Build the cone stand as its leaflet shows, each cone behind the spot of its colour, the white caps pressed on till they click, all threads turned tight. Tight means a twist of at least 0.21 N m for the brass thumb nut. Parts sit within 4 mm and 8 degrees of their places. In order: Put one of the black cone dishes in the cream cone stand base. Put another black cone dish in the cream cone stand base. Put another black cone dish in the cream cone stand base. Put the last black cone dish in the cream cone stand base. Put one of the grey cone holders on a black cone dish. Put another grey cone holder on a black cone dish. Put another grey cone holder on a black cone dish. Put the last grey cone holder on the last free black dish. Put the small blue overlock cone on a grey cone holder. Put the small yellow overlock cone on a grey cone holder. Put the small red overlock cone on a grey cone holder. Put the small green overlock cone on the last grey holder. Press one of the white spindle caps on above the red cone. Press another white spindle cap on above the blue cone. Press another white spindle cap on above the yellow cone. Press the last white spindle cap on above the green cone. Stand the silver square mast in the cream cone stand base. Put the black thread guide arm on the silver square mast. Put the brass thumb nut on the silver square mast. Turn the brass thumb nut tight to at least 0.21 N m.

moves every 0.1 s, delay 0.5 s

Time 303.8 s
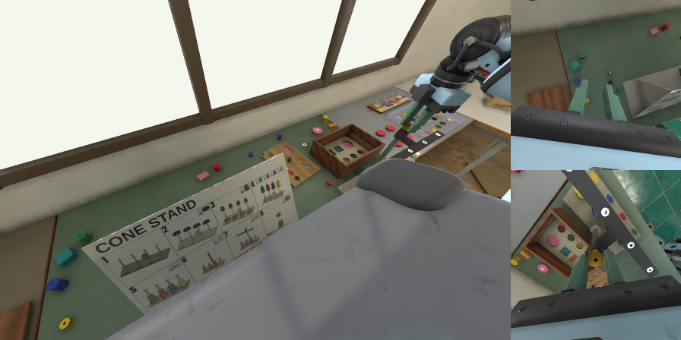C550 R614578357499600502491502400026e638536282 L384562258495587550600500509026e374537158 E470550

R500501500500502500500
R500501500500496500500
R500500500500477500500e500505502
R500500500500457499500
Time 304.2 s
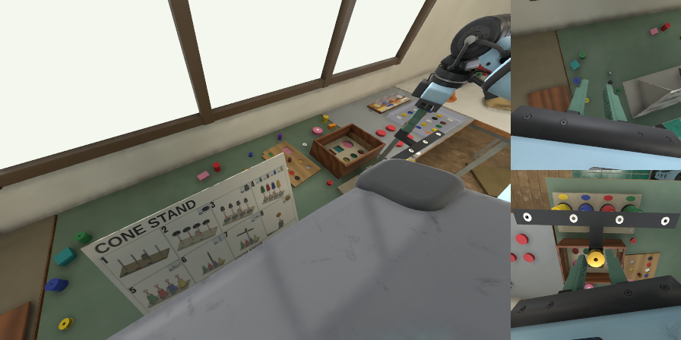C550 R614578356499600502425500434039e638535282 L384562258495586550600500509026e374537158 E470550

R500500501500447499500
R500500500500445499500
R500499500500446499500
R500500500500446499500e500502500
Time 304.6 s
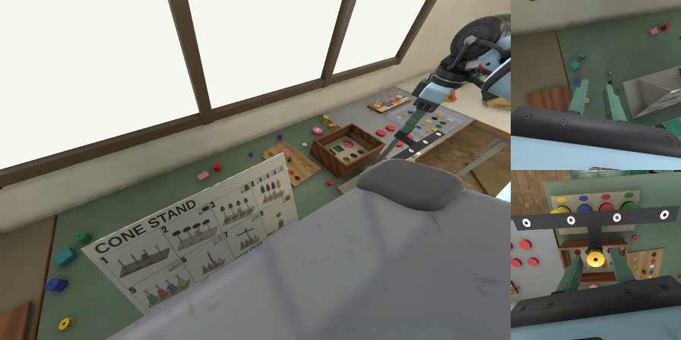C550 R614578356499600502427500432045e638535282 L384562258495587550600500509026e374537158 E470550

R500501500500445499500
R500500500500445499500
R500499500500446499500
R500500500500446499500e500503501
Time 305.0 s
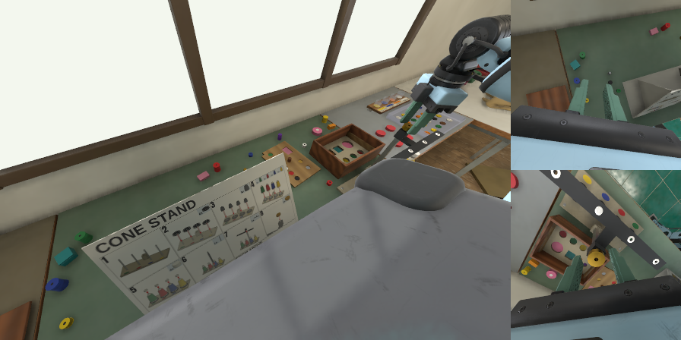C550 R614578357499600502497502400045e638536283 L384562258495587550600500509026e374538158 E470550

R500500500500446499500
R500500500500445500500
R500501500500445500500
R500500500500445499500e500502500
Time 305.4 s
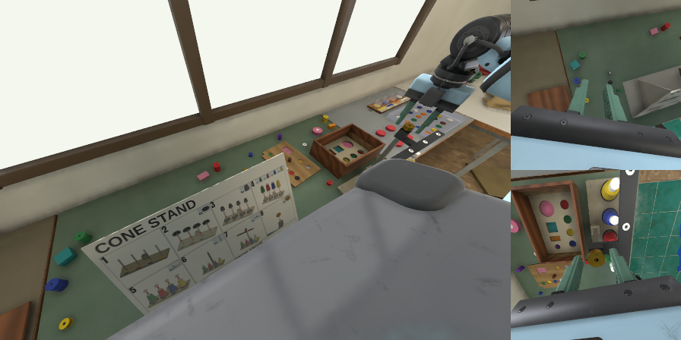C550 R614578357499600502571502430045e638536282 L384562258495587550600500509026e374537158 E470550

R500500500500446499500
R500500500500446499500
R500500500500446499500
R500500500500445499500e500502501
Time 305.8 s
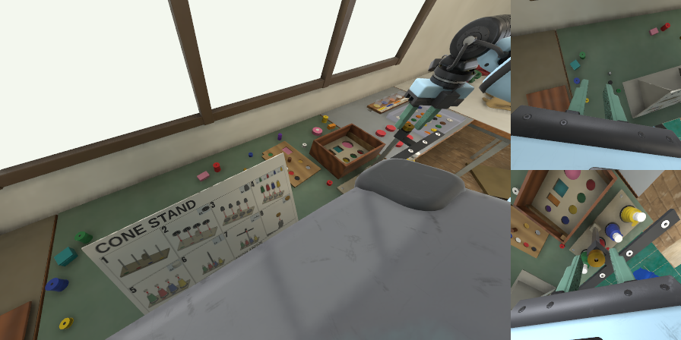C550 R614578357498600502600501504045e638536283 L384562258495587550600500509026e374538158 E470550

R500500500500445499500
R500500500500446499500
R500500500500446499500
R500500500500445500500e500503501
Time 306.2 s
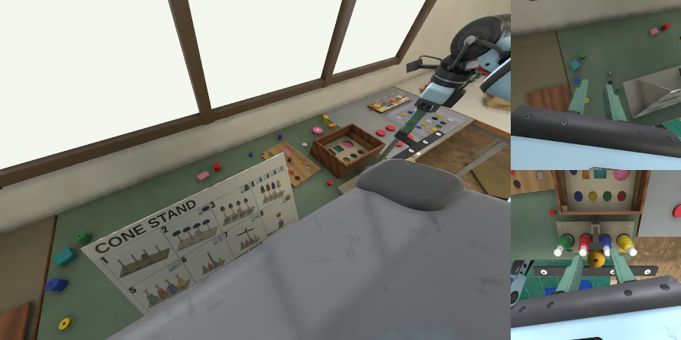C550 R614578356499600502565499576045e638536282 L384562258495587550600500509026e374537158 E470550

R500500500500446499500
R500500500500446499500
R500500500499445499500
R500500500500449499500
